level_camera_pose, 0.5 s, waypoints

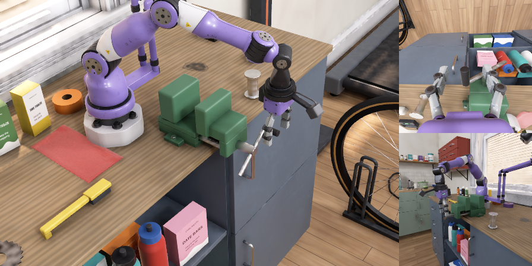R 132 756 959, -2 100 9, -63 6 -78, 60. Camera 1697, -4 61 79, 100 6 0
R533689490498600509437506422060

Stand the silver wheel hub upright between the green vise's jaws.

R533683490499600505437503422060
